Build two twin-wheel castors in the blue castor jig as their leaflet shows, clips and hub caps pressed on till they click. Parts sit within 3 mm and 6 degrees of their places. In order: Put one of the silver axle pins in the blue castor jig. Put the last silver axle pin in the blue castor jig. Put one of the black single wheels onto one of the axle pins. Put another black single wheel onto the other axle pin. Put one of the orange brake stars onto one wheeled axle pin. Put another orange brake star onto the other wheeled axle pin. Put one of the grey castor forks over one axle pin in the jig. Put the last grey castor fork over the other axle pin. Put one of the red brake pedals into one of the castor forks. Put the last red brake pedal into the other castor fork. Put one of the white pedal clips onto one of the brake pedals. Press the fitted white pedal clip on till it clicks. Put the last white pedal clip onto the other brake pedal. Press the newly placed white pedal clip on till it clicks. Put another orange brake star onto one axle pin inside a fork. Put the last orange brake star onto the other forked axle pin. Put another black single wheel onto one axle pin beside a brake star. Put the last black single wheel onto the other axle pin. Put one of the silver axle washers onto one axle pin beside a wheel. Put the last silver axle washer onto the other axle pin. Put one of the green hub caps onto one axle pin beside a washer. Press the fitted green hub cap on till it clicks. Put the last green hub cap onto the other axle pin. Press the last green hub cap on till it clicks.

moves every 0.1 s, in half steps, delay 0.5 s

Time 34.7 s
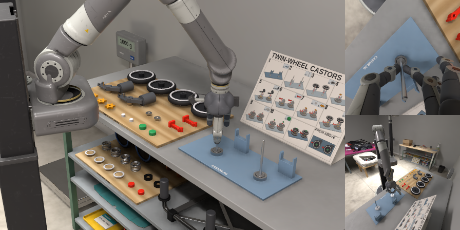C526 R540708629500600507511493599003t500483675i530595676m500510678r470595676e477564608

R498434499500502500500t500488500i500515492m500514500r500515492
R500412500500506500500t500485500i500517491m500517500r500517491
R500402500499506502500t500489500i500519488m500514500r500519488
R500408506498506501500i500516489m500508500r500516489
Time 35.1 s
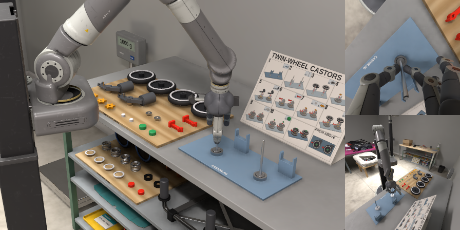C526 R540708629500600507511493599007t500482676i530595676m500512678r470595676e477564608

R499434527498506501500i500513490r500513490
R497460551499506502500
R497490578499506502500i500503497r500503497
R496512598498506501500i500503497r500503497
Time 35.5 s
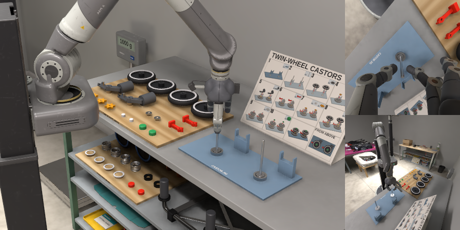C526 R540696629501600507512493599023t500475676i530602673m500520678r470602673e469557608

R494526606498508499500
R496532607500508500500i500504496r500504496
R494534604500508500500
R495534602500508500500
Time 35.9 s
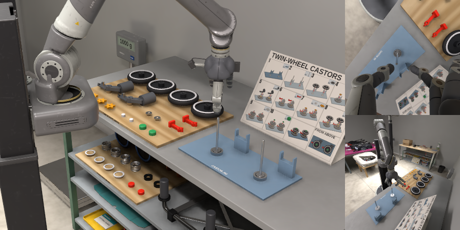C526 R539679633501600506517494598042t500466676i530622659m500531678r470622659e461552611

R494534606500506500500i500503497r500503497
R494534604501506498500
R495536602501508498500
R494536600500508500500i500503497r500503497
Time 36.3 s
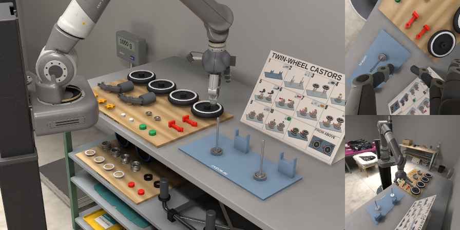C526 R538683657500600504523496597042t500466676i530622660m500531678r470622660e466556620

R495540594500506500500
R496546584501506498500
R497544557501506498500i500503497r500503497
R498536529
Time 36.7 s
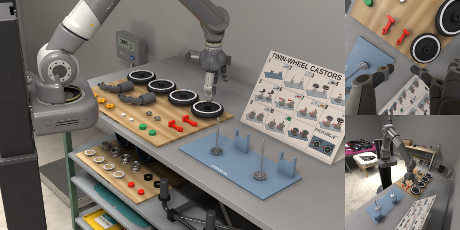C526 R538690677500600504528497596042t500466676i530621660m500531678r470621660e472562632

R500520508i500503497r500503497
Ri500503497r500503497
R501498498500500500500i500503497r500503497
Ri500503497r500503497
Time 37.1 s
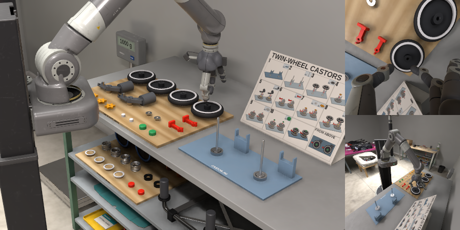C526 R537700701500600503534498594042t500466676i530620661m500531678r470620661e477572646

R500500500r500504497
R500502500i500505496
R500510500
R502520499i500506495r500505496
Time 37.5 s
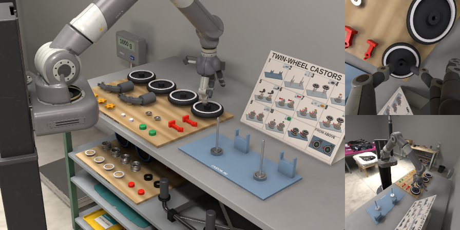C526 R536705705501600503536497593042t500466676i530618663m500531678r470618663e479575649

R502528499i500505496r500505496
R501530498i500504496r500504496
R498522499
R500514500r500503497
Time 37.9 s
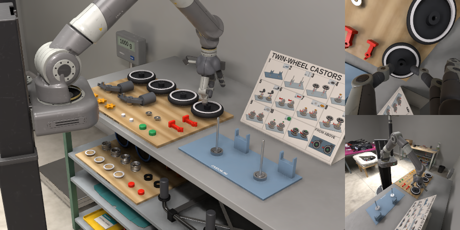C526 R536705705501600502536498593042t500466676i530616665m500531678r470617663e479576649

R500508500r500503497
hold
Rr500505496
hold
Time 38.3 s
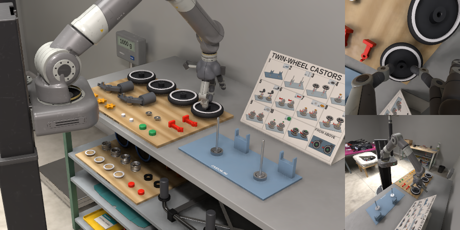C526 R537710704500600502536498593042t500466676i530623659m500531678r470623659e481578650

Rt500504500m500496500r500503497
Rt500505500m500495500
Rm500495500
Rt500505500m500495500
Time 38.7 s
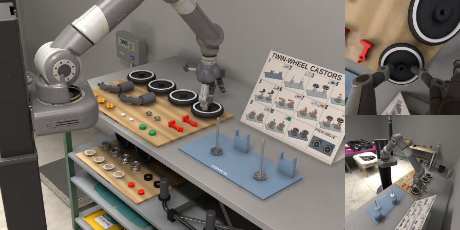C526 R537713704501600502536498593042t500466676i530624657m500531678r470621660e481580651

Rt500504500m500495500
Rt500504500m500495500
Rt500504500m500495500
Rt500504500m500495500
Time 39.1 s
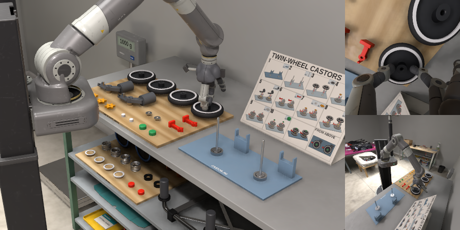C526 R537713704501600502536498593037t500469676i530624657m500529678r470625657e481579651

Rt500500501m500499500
Rt500503499i500499501m500495498r500498501
Rt500506498i500494505m500491497r500493506
Rt500508497i500493506m500488496r500493506
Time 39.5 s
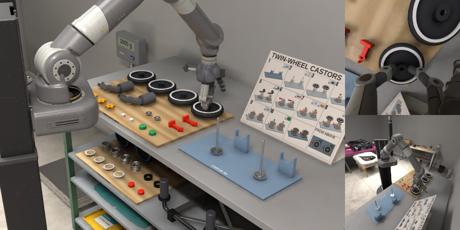C526 R537712704501600502536498593028t500473676i530624657m500524678r470625657e481579651

R500496500i500492506m500489496r500492506
R500484500t500508497i500492506m500488496r500492506
R500468500i500492506r500492506
R501442498t500508498i500492505r500492505
R501416498i500492505r500492505
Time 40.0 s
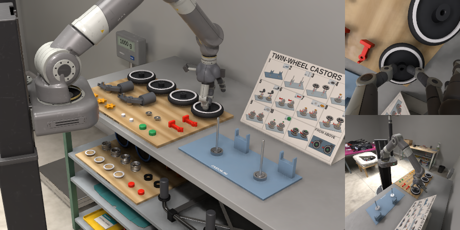C526 R537712704501600502536498593023t500475676i530623658m500520678r470622659e481579651

R500400500i500492505r500492505
R500394500i500492505r500492505
R500392500i500492504r500491504
R500392500i500493503r500494503
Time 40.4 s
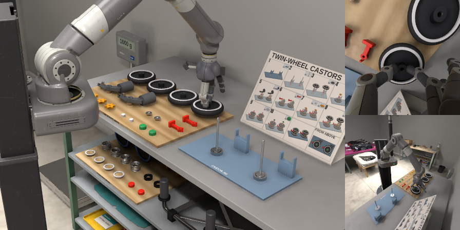C526 R537710704501600502536498593021t500476675i530614665m500520678r470613666e480578650

R500392500i500495502r500496502
R501392498
R502398492
R505406481
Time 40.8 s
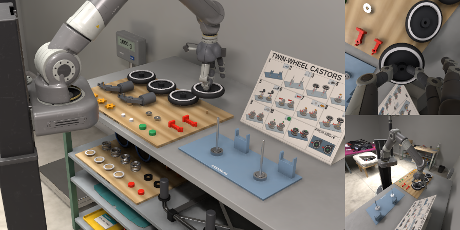C526 R537689704501600503536497593021t500476676i530603672m500520678r470603673e473568646

R516430450
R525454422
R531482403
R534500397
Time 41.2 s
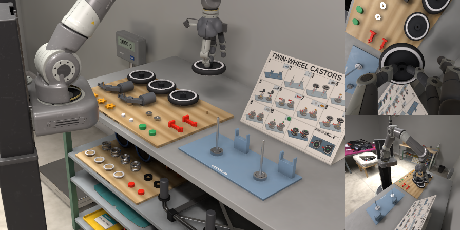C526 R537665704501600503536497593021t500476676i530596675m500520678r470596676e466561642

R532514397
R532518399
R532524399
R532526399
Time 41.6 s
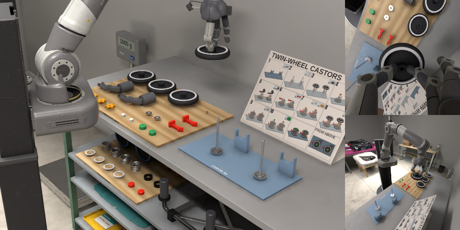C526 R539650696501600502536497593021t500476676i530596675m500520678r470596676e462556635

R531526401
R529526400
R531528401
R532528399
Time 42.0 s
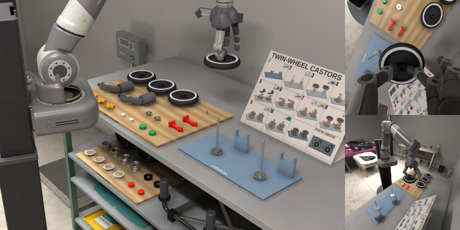C526 R547651671501600503536497593021t500476676i530596675m500520678r470596676e461554627

R532526399
R531524401
R531526401
R531528401
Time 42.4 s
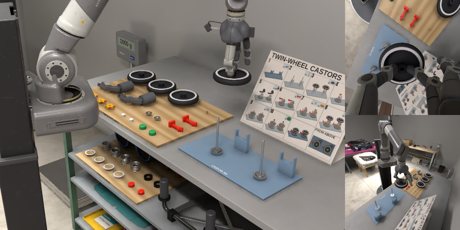C526 R553657649500600503536497593021t500476676i530596675m500520678r470596676e464554620

R530528398
R529526400
R530526405
R528528414
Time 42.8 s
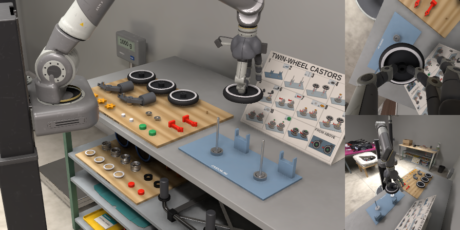C526 R560663627500600503536497593021t500476676i530596675m500520678r470596676e469557613

R519526437
R511524461
R504512485
R501504496
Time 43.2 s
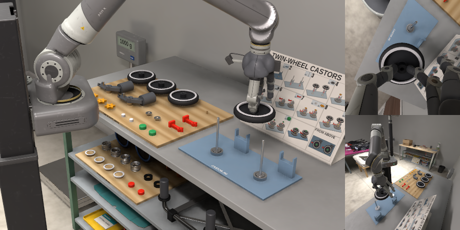C526 R567669605500600503536497593021t500476676i530596676m500520678r470596676e475562605

hold
hold
R500510500
R500520500
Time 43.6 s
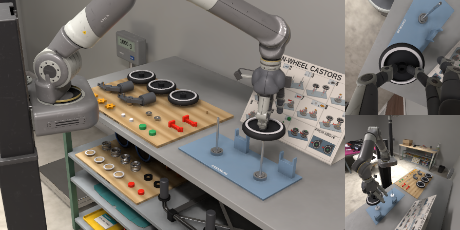C526 R571674591500600503536497593021t500476676i530596676m500520678r470596676e480568599

R500522500
R500522500
R500534500
R500550500
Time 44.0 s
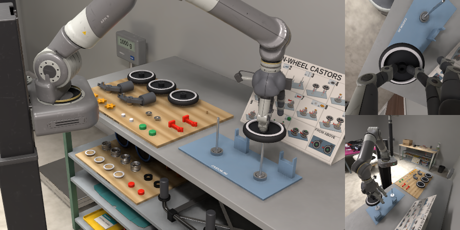C526 R571675590500600502536498593021t500476676i530596676m500520678r470596676e481568599

R500564500
R500570500
R498574499
R500572500
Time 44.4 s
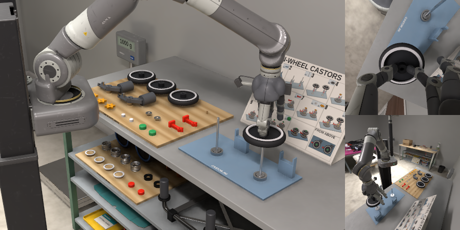C526 R572679590500600502536498593021t500476676i530596676m500520678r470596676e482569598

R500562500
R500550500
R500534500
R500520500
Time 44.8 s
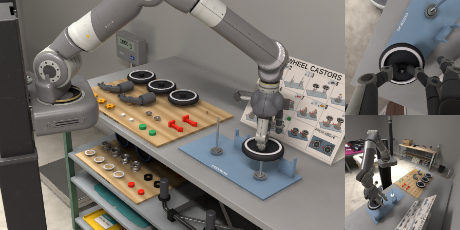C526 R572691590500600502536498593021t500476676i530596676m500520678r470596676e487575597

R500508500
R500502500
hold
hold
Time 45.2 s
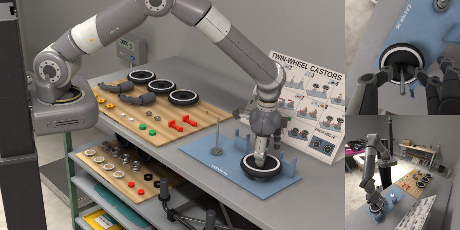C526 R571708590500600502536498593021t500476676i530596676m500520678r470596676e491581596

Rt500504499m500494498
R500498500t500500499m500499500
R500496500t500498500m500501500
R500494500t500497500m500503500
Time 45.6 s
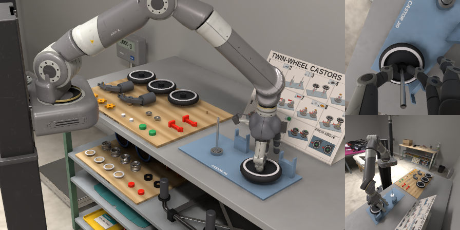C526 R572710590501600502536498593022t500475676i530596676m500520678r470596676e492582596

R500480500t500496500m500504500
R498462499t500493500i500508496m500509500r500508496
R498436499i500516491m500508500r500517490
R500414500i500517490r500522486
R500402500i500516490
R499402504i500512491r500512491
R494416513i500510492r500508494
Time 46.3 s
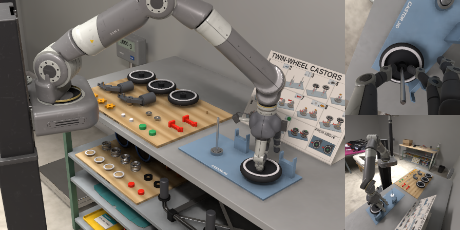C526 R572709590501600502536498593026t500473676i530596676m500523678r470596676e491581596

R491436526
R477464554
R468484580r500501499
R462502595i500501499
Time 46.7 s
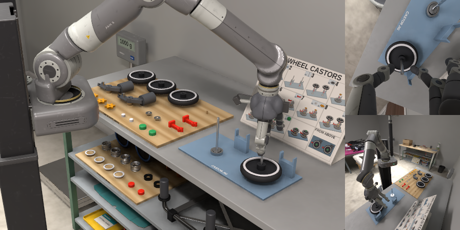C526 R572691590501600502536497593041t500467676i530614665m500531678r470616664e485573597

R459512597
R459518597
R462520595
R459520597
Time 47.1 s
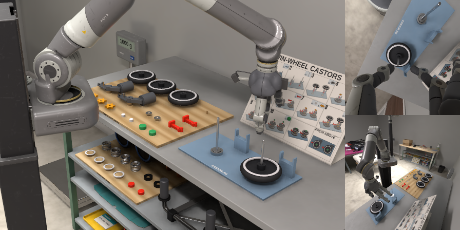C526 R569677596501600502536497593041t500467676i530623658m500531678r470624657e479566601

R459520597
R460520595
R462520595
R461518597
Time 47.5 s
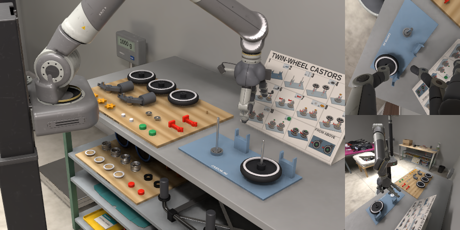C526 R560679617501600502536498593041t500467676i530624657m500531678r470625657e474561609

R459518597
R459520597
R460520595
R460520595
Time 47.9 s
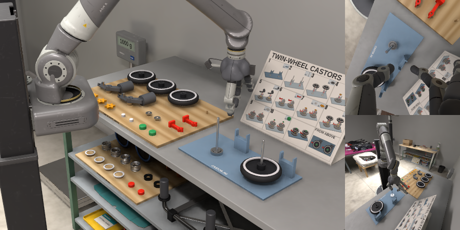C526 R553683636501600502536498593041t500467676i530624657m500531678r470625657e471559618

R459520597
R459520597
R461518597
R460520595
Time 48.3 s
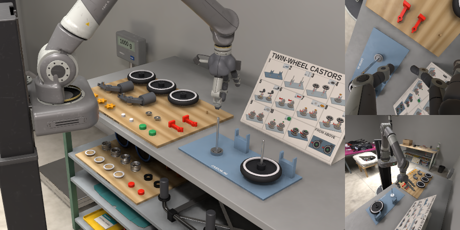C526 R544687657501600502536498593041t500467676i530624657m500531678r470625657e470559626

R460520595
R459520597
R459518597
R462518595
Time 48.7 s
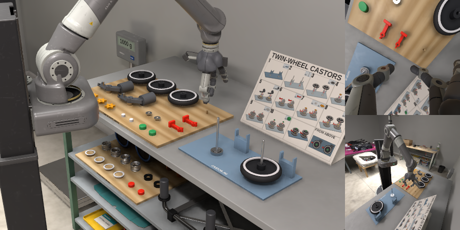C526 R535691679500600502536498593041t500467676i530624657m500531678r470625657e470562636

R462520595
R463522591
R465522584
R475522560
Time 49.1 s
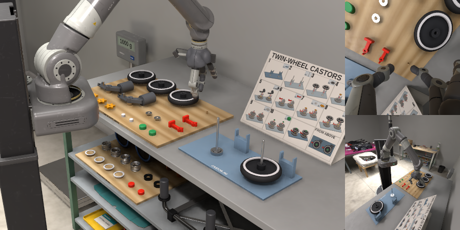C526 R525696703500600502536498593041t500467676i530624657m500531678r470625657e469566648

R484520535
R494512515
hold
hold
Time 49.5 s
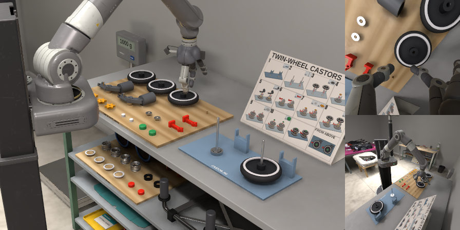C526 R517701724500600502536498593041t500467676i530624657m500531678r470625657e468573660

hold
hold
R500510500
R500522500
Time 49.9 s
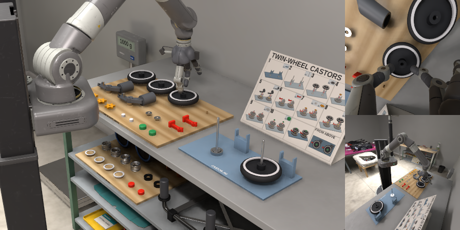C526 R513705733501600502536498593041t500467676i530624657m500531678r470625657e467577666

R501528498
R500526500
R500522500
R500514500
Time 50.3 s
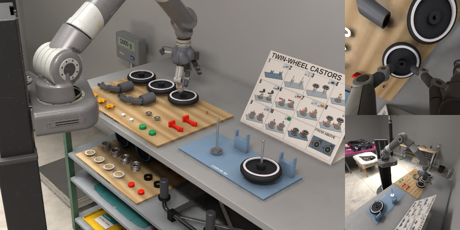C526 R513705733501600502536498593041t500467676i530624657m500531678r470625657e467577666

R501506498
R501502498
hold
hold
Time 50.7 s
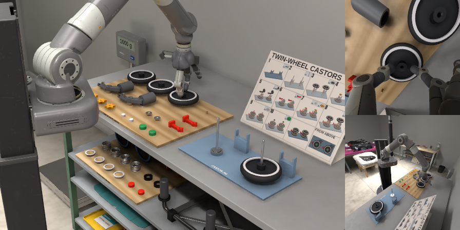C526 R513710733500600502536498593041t500467676i530624657m500531678r470625657e469580667

Rt500505500m500494500
hold
Rt500505500m500494500
Rt500505500m500494500
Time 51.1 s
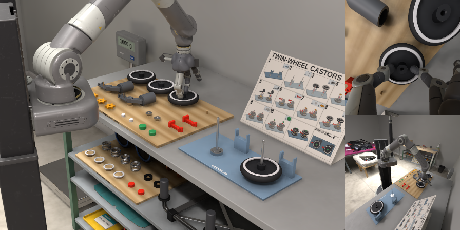C526 R513713733501600502536498593041t500467676i530624657m500531678r470625657e469581668

Rt500505500m500494500
Rt500505500m500494500
Rt500505500m500494500
Rt500502499i500499501m500496498r500499501
Rt500504498i500495504m500492496r500495504
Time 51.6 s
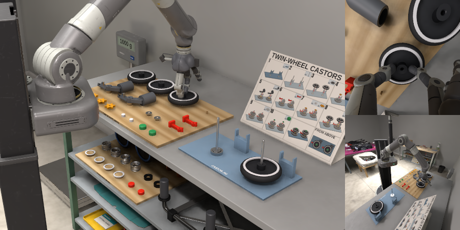C526 R513713733501600502536498593032t500471676i530624657m500526678r470625657e469581668

R500500500t500507497i500493506m500487495r500493506
R500492500i500492506m500488496r500492506
R500476500t500508497i500492506r500492506
R501452498t500508498i500492506r500492506
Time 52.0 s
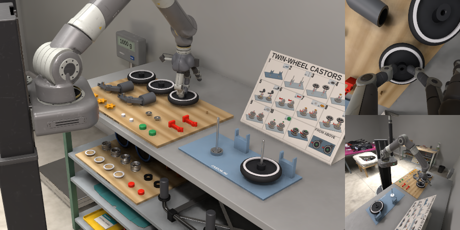C526 R513712733501600502536498593023t500475676i530624657m500521679r470625657e469581668

R501428498i500492505r500492505
R505418481i500492505r500492505
R511420453i500492505r500492505
R518432426i500492505r500492505
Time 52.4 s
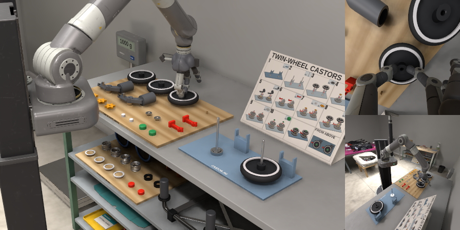C526 R513712733501600502536498593021t500475676i530618662m500520678r470618662e469581668

R525448409i500492504r500492505
R527464402i500492504r500493503
R528474396
R529480394
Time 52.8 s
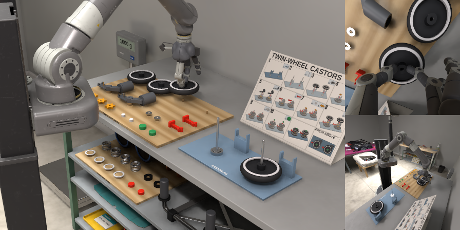C526 R514698731501600503536497593021t500475676i530608669m500520678r470608669e466573663

R529482394i500498501r500498501
R529482394
R526482395
R526484395
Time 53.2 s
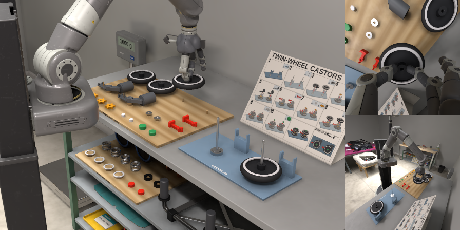C526 R518686713501600503536497593021t500476676i530599674m500520678r470599675e463562649

R529484394
R529482394
R526482395
R526482395
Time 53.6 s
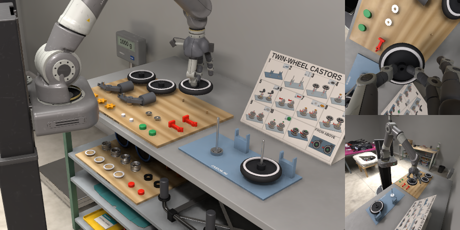C526 R524683692501600503536497593021t500476676i530596676m500520678r470596676e461556637

R528484396
R528484398
R527486402
R523492417
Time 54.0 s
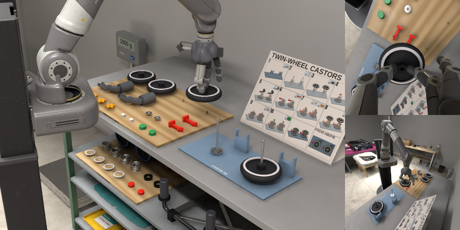C526 R531678666501600503536497593021t500476676i530595676m500520678r470595676e458552627

R516504440
R509508467
R503504488
hold
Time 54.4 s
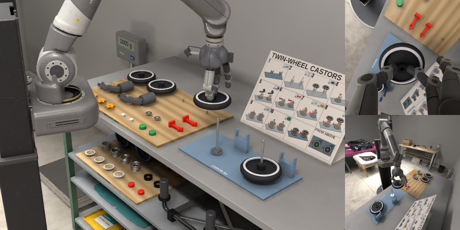C526 R536675643501600503536497593021t500476676i530595676m500520678r470595676e457550619

hold
R500510500498500499500
R500520500
R498524499
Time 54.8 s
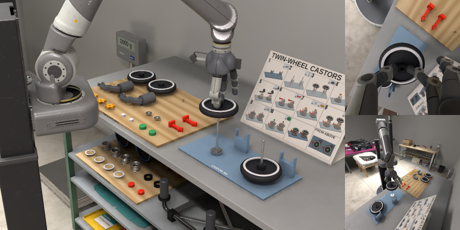C526 R540675629500600503536497593021t500476676i530595676m500520678r470595676e458551614

R498526499499500502500
R500534500
R502546501
R500562500e530520510
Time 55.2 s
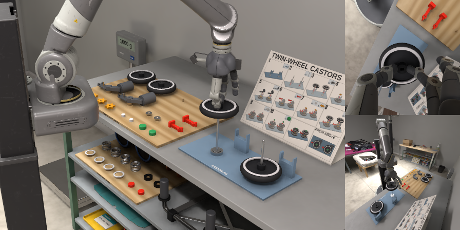C526 R540676629501600502536498593021t500476676i530595676m500520678r470595676e459551615

R498570499
R500574500
R501574498
R501566498
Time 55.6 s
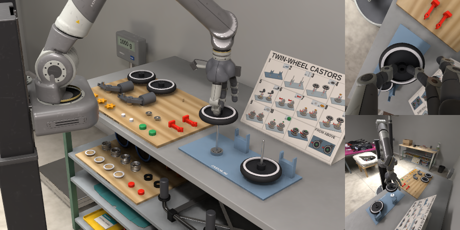C526 R540681629500600502536499593021t500476676i530595676m500520678r470595676e462553615

R498552499
R498536499
R500522500
R500510500
